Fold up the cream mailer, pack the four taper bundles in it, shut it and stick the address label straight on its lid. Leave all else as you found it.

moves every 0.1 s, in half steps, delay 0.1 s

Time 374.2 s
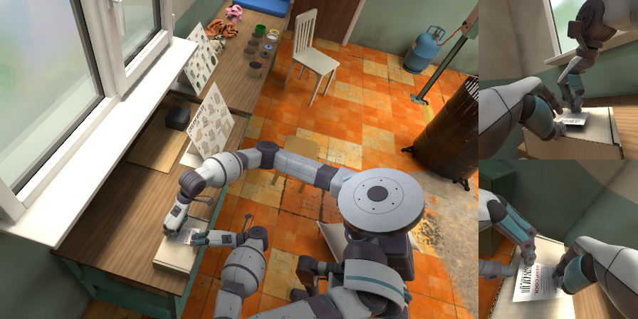C550 R471806397500600500439500421000t520552652i530563654m506562654e567778491 L495803388432571517572561533018t522461654i530423655m506423654e517746286

hold
hold
L496488472493508498500
R499516502 L493476446487516498500e533454413
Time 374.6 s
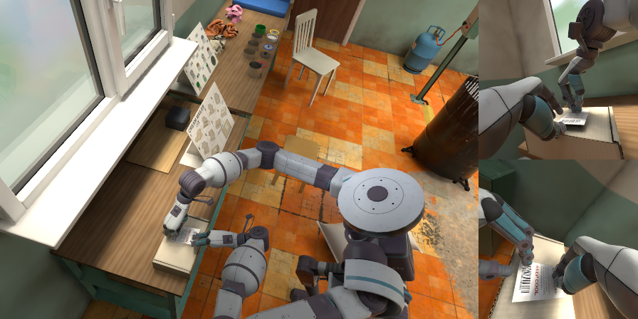C550 R471806397500600500439500421000t520552652i530563654m506562654e567778491 L495803386432572517573562531018t522461654i530423655m506423654e518744283

R499506502e502494506 L489466426482520497500e551442381
R500494500501498502500 L486468425482520497500e561446374
R506482498501488502500 L477468421480522495500e580456360
R519474494500478500500e498492499 L470468417480526495500e600466350
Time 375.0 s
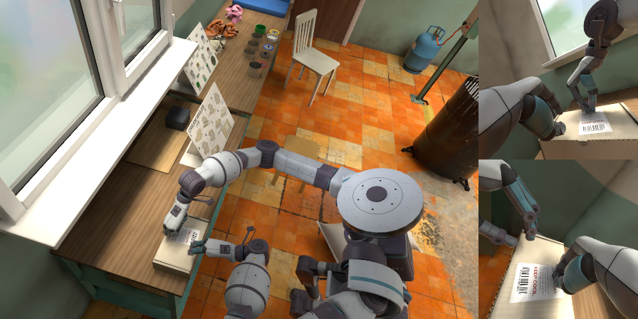C550 R471805397500600500442500419000t520552652i529564654m506562654e567777492 L492796371436575516577562512018t522461654i530423655m506423654e531734259

R540474488500472500500e504494505 L464466413478528496500e616478349
R560484483500470500500 L463468411478528496500
R560498485499470498500 L463470415480528495500e629530371
R549508488501472498500 L464472421482526495500e622552389
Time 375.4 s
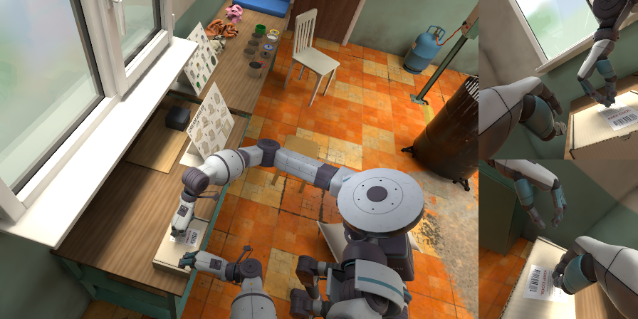C550 R481801395499600500459499409000t520552652i529564654m506562654e568777494 L486790354442580515579560487018t522461654i530423655m506423654e555733231

R529518494501482498500 L476482445489518497500e584546430
R513522496499492498500t502503499i500496499m500500499 L488492474496508499500
R504524501t502500500i500499500m500501500
R501522504
